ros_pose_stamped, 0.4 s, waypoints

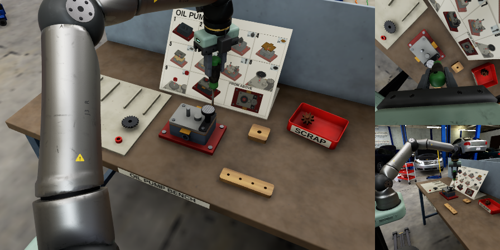R 636 29 244, 1 0 -100, 83 -55 0, 33. Camera -47 -217 741, 64 31 -70, 43 -90 -1
pose: {position: {x: 0.6364, y: 0.0292, z: 0.2441}, orientation: {x: -0.882, y: -0.472, z: -0.003, w: 0.000}}
gripper: {position: 0.0326}

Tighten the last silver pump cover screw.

pose: {position: {x: 0.6369, y: 0.0287, z: 0.2441}, orientation: {x: -0.911, y: -0.411, z: -0.003, w: 0.002}}
gripper: {position: 0.0009}
